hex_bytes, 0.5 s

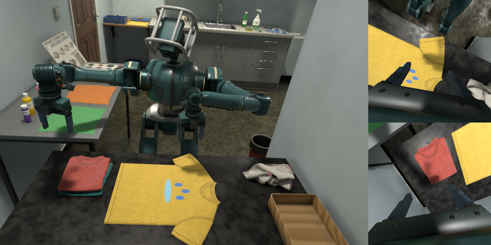R -430 520 756, 0 100 -1, 98 0 -20, 91. L 75 628 898, 0 100 0, 97 0 25, 91. Base. Camera 1540, 4 52 85, 100 -8 0

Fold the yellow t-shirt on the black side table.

97BA64A647FD805C1347E6C48EE9078127ED40847E800800800
